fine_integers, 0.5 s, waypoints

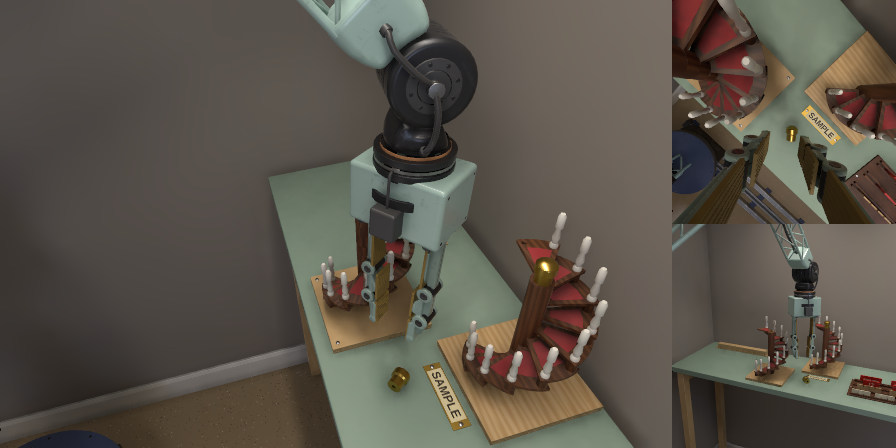R 861 -225 143, -7 -3 -100, 60 -80 -2, 46. Base. Camera 697 -617 652, 17 76 -63, 96 -27 -7
86138,-22480,14314,29705,9960,-1215,4606,0,0,0

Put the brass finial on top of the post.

86406,-24372,6152,29308,10391,-1285,4606,2,11,0
